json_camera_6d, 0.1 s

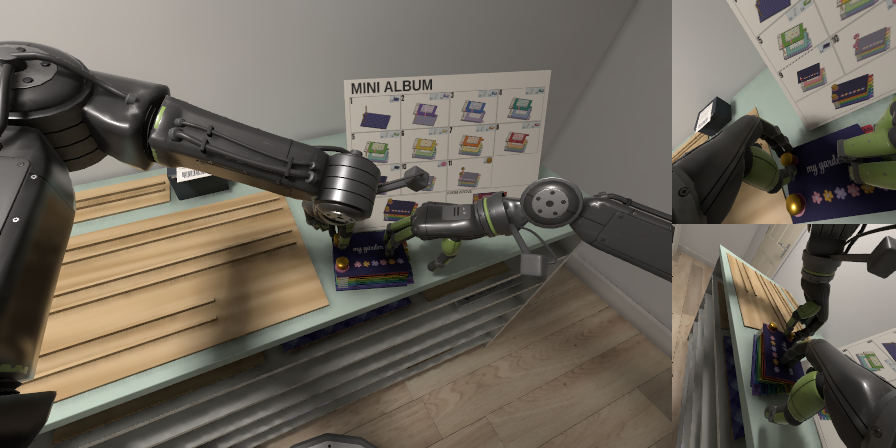R 138 59 530, -25 61 76, -93 -38 0, 67, tips 15 6 124, 23 88 125, 6 88 125, -10 40 66, -21 39 59. L 6 23 544, 5 70 71, 29 67 -68, 17, tips 15 -29 124, 23 -61 125, 6 -61 124, -10 -40 66, -21 -39 60. Base. Head 6 46. Camera 1270, 0 -70 -72
{"right": {"position": [0.138, 0.059, 0.530], "rotation": [-0.287, 0.700, -0.654, -0.925, -0.380, 0.000], "gripper": 0.067, "thumb": [0.015, 0.006, 0.124], "index": [0.023, 0.088, 0.125], "middle": [0.006, 0.088, 0.125], "ring": [-0.010, 0.040, 0.066], "little": [-0.021, 0.039, 0.059]}, "left": {"position": [0.006, 0.023, 0.544], "rotation": [0.955, -0.242, 0.173, 0.294, 0.671, -0.681], "gripper": 0.017, "thumb": [0.015, -0.029, 0.124], "index": [0.023, -0.061, 0.125], "middle": [0.006, -0.061, 0.124], "ring": [-0.010, -0.040, 0.066], "little": [-0.021, -0.039, 0.060]}, "base": [0.000, 0.000, 0.000], "head": [0.100, 0.799]}

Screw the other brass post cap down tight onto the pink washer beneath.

{"right": {"position": [0.140, 0.074, 0.541], "rotation": [-0.284, 0.686, -0.670, -0.938, -0.345, 0.045], "gripper": 0.052, "thumb": [0.015, 0.006, 0.124], "index": [0.023, 0.088, 0.125], "middle": [0.006, 0.078, 0.127], "ring": [-0.010, 0.040, 0.066], "little": [-0.021, 0.039, 0.059]}, "left": {"position": [0.006, 0.022, 0.545], "rotation": [0.989, 0.061, -0.133, -0.138, 0.697, -0.704], "gripper": 0.000, "thumb": [0.019, -0.066, 0.108], "index": [0.021, -0.044, 0.118], "middle": [0.005, -0.046, 0.117], "ring": [-0.010, -0.040, 0.064], "little": [-0.021, -0.039, 0.058]}, "base": [0.000, 0.000, 0.000], "head": [0.100, 0.798]}
